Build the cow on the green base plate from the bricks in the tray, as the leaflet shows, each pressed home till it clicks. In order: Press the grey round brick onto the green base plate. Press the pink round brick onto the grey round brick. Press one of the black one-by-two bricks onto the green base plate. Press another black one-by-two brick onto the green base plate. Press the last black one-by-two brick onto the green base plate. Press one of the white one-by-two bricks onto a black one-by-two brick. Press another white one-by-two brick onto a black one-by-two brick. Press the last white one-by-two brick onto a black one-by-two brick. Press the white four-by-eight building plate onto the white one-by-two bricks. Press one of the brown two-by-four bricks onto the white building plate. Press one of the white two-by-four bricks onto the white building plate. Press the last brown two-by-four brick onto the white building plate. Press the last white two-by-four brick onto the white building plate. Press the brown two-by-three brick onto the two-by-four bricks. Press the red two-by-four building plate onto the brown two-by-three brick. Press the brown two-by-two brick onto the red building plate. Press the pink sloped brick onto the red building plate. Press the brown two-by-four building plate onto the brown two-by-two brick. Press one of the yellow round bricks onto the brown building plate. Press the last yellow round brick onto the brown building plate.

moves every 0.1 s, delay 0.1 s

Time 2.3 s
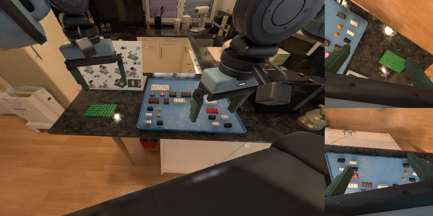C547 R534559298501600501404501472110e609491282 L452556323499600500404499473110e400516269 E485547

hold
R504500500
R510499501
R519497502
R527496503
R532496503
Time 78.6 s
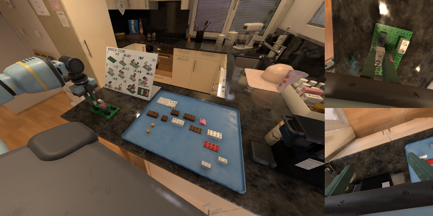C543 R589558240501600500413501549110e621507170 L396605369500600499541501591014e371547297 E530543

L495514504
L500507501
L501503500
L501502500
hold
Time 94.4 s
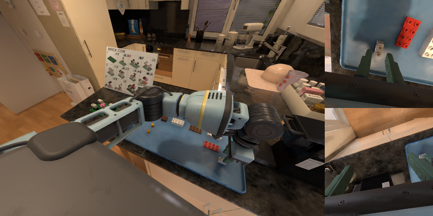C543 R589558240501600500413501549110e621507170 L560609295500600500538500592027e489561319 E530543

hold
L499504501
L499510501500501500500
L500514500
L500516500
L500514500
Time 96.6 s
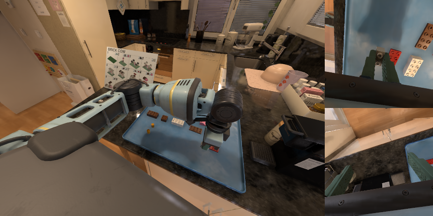C543 R589559240501600500413501549110e621507170 L535604306500600500539500592014e460560332 E530543

L444500527
L443500527
L443499527
L444499527
L444500526e439492490
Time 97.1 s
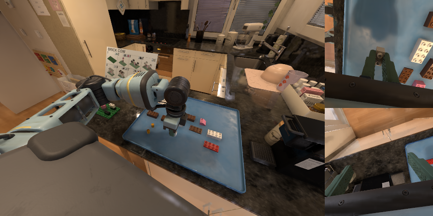C543 R589559240501600500413501549110e621507170 L503603321500600500540500592014e426559333 E530543

L444499526500501500500
L444499527
L444499527
L443500527
L443499527
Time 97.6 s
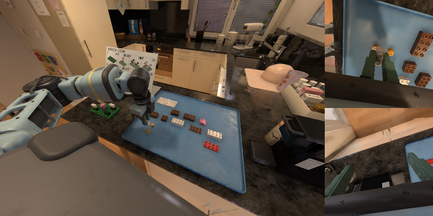C543 R589558240501600500413501549110e621507170 L472603334500600499541501591014e395555321 E530543

L444499527
L444499527501501501500
L444500527
L443499527
L444499527
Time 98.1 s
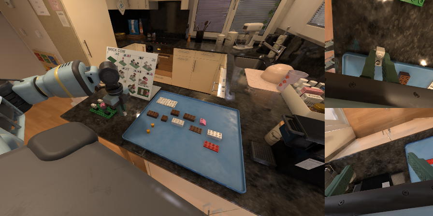C543 R589558240501600500413501549110e621507170 L441602349499600500542501591014e377550305 E530543

L446501525
L451505523
L466511516
L482516509
L493514503
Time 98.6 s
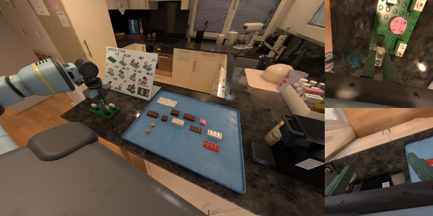C543 R589558240501600500413501549110e621507170 L417605360499600499542501591014e372548299 E530543

L499508501
L500503500
L501502500
hold
hold
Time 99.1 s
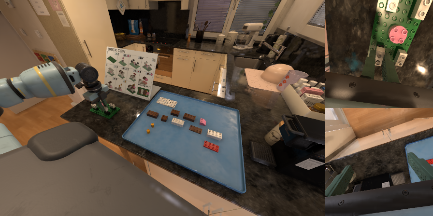C543 R589558240501600500413501549110e621507170 L416609360499600500542501591014e372548299 E530543

hold
L500502500
L500505500
L500506500
L500505500
L500506500
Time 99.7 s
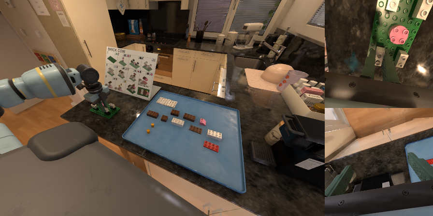C543 R589558240501600500413501549110e621507170 L416611360499600500542501591014e372549299 E530543

L500507500
L499507500
L499508500499501500500
L499507500
hold
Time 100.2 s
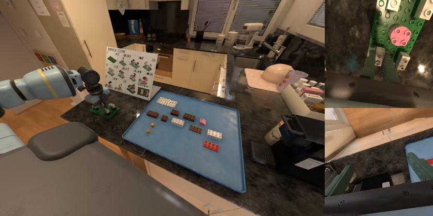C543 R589558240501600500413501549110e621507171 L416612361499600500542501591014e372549300 E530543

hold
L500504500
L500502500500500500500
L500501500
L500500500500500500510
L500500500500500500508
